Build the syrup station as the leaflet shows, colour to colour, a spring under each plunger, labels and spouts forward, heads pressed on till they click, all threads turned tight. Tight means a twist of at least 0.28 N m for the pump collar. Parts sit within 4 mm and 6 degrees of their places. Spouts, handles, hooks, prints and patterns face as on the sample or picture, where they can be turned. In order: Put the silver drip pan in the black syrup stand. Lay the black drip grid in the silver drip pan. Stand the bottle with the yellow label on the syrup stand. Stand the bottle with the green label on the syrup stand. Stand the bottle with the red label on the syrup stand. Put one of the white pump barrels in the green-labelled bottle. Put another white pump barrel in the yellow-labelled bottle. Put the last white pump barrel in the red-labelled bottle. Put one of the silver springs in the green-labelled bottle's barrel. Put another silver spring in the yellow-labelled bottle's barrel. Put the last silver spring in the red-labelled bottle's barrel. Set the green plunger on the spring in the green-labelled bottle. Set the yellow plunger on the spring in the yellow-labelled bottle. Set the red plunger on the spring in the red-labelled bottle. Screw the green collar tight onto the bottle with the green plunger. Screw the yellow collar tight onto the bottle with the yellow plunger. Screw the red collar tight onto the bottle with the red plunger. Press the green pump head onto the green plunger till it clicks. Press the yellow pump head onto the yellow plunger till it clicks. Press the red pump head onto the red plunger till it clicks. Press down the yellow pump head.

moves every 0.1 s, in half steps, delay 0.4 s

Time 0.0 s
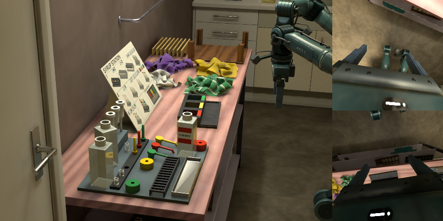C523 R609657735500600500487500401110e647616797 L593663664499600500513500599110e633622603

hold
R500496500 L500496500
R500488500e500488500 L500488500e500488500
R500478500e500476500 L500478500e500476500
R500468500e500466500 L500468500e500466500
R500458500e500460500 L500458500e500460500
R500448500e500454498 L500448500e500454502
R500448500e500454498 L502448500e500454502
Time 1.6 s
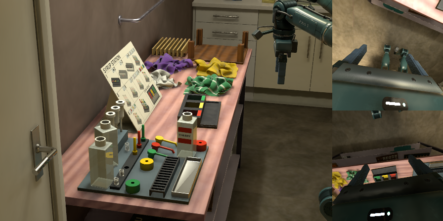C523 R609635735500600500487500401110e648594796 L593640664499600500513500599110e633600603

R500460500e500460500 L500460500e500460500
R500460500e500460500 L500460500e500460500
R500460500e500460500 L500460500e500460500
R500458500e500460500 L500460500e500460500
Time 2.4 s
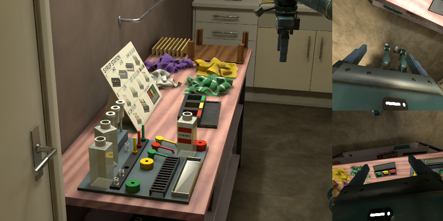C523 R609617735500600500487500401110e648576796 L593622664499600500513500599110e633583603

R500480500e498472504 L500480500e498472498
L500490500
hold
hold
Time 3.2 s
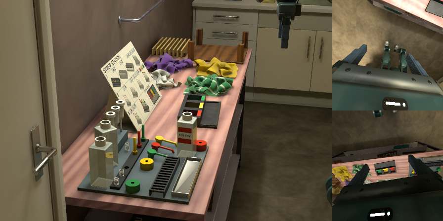C523 R609608735500600500487500401110e647566797 L593614664500600500513500599110e633573602

B505505504
B510509507
B514512509
B518516512
B522520515
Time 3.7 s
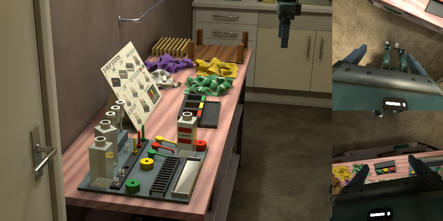C523 R608608734500600500487500401110e646566796 L592613663499600500513500599110e632573601

B525523518
B528526520
B531529521
B534531523
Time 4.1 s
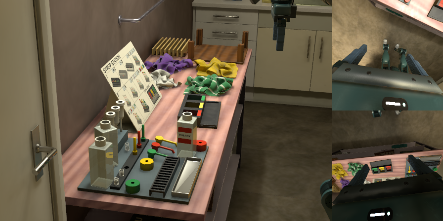C523 R598608724500600500491500400110e634566788 L585613653499600500509500600110e628573593

B537534525
B538536527
B540537528
B541538529
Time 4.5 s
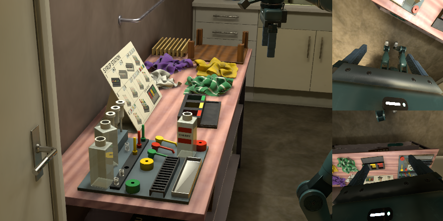C523 R582608706500600500497500400110e614566772 L574613635499600500503500600110e620573577

B542539529
B542540529
B542540529
B542539529
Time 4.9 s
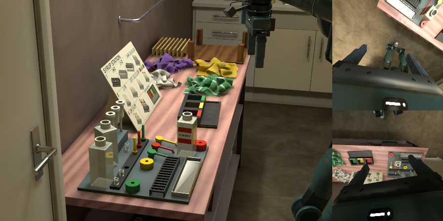C523 R563608681500600500506500400110e589566750 L561614609499600500494500600110e612573556

B542539529
B540538529
B538536527
B537534525
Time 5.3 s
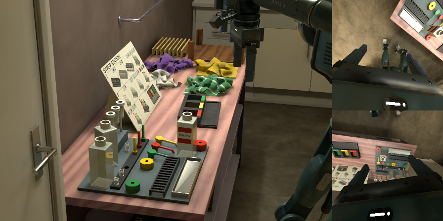C523 R545608653500600500515500401110e565566724 L549614581499600500485500599110e605573533

B535532524
B532530523
B529527520
B526523518
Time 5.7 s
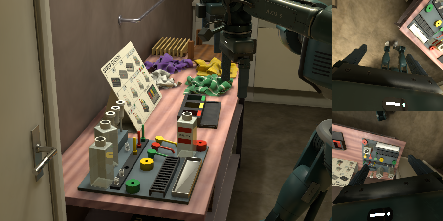C523 R531608626500600500523500403110e545566698 L541614554499600500477499597110e601573511

B522520515
B519517513
B515514510
L500500500 B511510508
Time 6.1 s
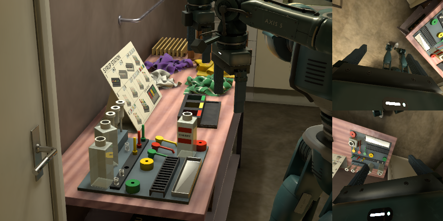C523 R522608605500600500529500404110e531566677 L536614534499600500471499596110e598573495

B507506505
hold
hold
hold
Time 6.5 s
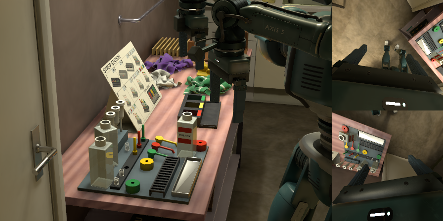C523 R517608593500600500532500405110e525566666 L534614523499600500468499595110e598573486

hold
hold
R500516504500510500460
R502534510500520500460
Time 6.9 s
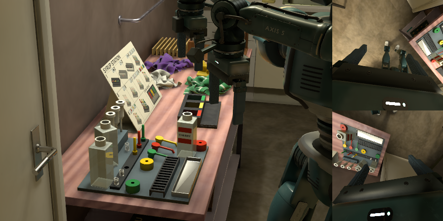C523 R517608593500600500532500405110e524566665 L534614522499600500468500595110e598573485

R504548516500528500460
R503556518500534500460
R503560518500538500460
R503562518500538500460e497512520
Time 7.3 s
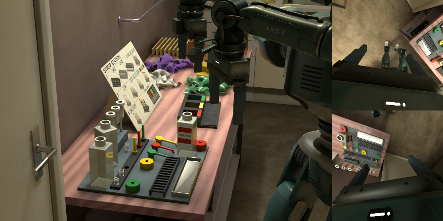C523 R517612593500600500525500403100e524567667 L534614522499600500468500595110e598573485

R503560518500536500460
R503560518500538500460
R503560518500538500465
R503560518500536500500
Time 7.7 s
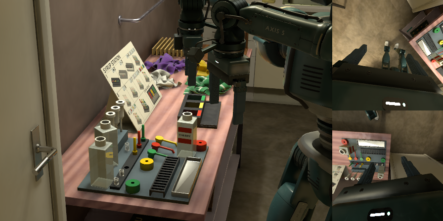C523 R518624597500600500499500400064e523571671 L534614522499600500468500595110e598572485

R503560518500536500500
R503560518500536500500e498512510
R503562518500538500500
R503560518500538500500
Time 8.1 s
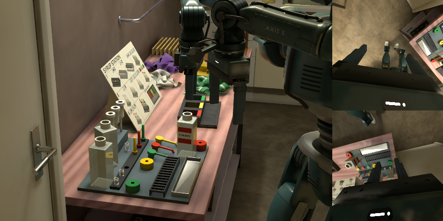C523 R519638601500600500471500404028e521575675 L534614522499600500468500595110e598572485

R503560518500536500500
R503560518500536500500
R503560518500538500500
R503560518500538500500
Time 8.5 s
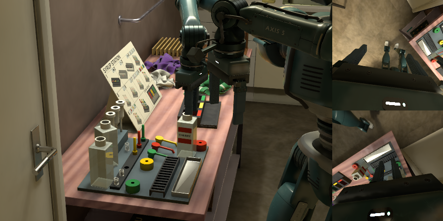C523 R519651605500600500445500416020e521578677 L534614522499600500468500595110e598573485

R501560518500538500500e494520500
R502560516500536500500e494518500
R504560516500536500500
R505562518500538500500
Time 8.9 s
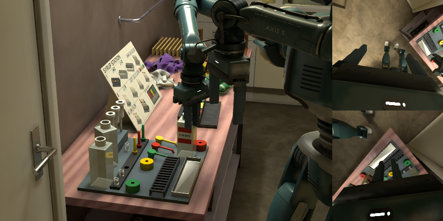C523 R520664609500600500424500435020e519584679 L534614522499600500468500595110e598572485

R503560518500538500500
R503560518500536500500e494542506
R504560516500536500500e496554514
R503562518500538500500
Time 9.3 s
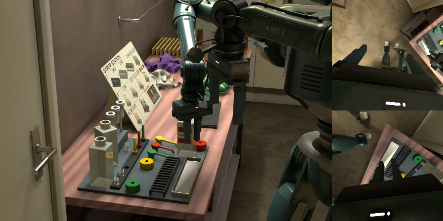C523 R521678612500600500409500459020e518589679 L534614522499600500468500595110e598572485

R504560516500538500500
R504560516500538500500e500556514
R504562516500536500500e504558514
R502560516500536500500
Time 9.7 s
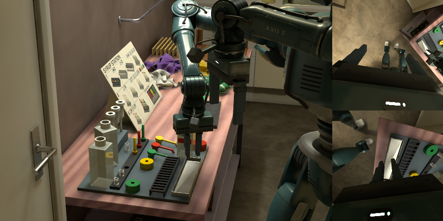C523 R522691616501600500401501486020e516599681 L534614522499600500468500595110e598573485

R502550512500528500500
R502536508500518502500
R502520504500510502500
hold
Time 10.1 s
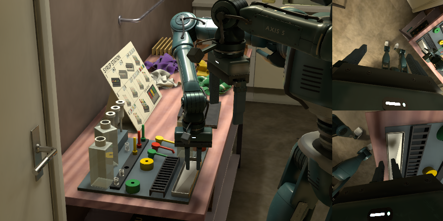C523 R522705620501600501401501514020e517610683 L534614522499600500468500595110e598573485

R500500500
hold
R500502500
R502512504
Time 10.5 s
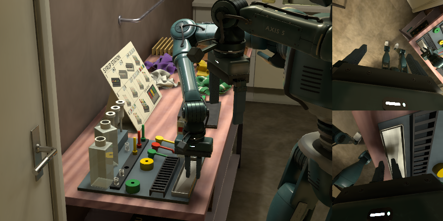C523 R522710621500600500403500523020e517613683 L534614522499600500468500595110e598573485

R502522508
R502526506
R500524502
R500516500
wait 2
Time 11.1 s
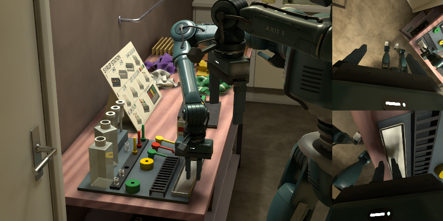C523 R523713622500600501403500523020e517616683 L534614522499600500468500595110e598573485

R500500500500500500480
hold
hold
hold
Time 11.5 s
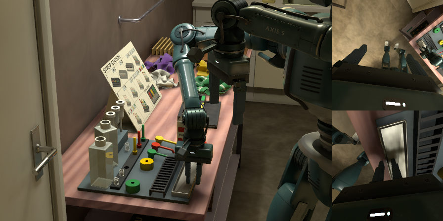C523 R523716622500600500403500523020e517617682 L534614522499600500468500595110e598573485

hold
hold
R500480500
R500458500
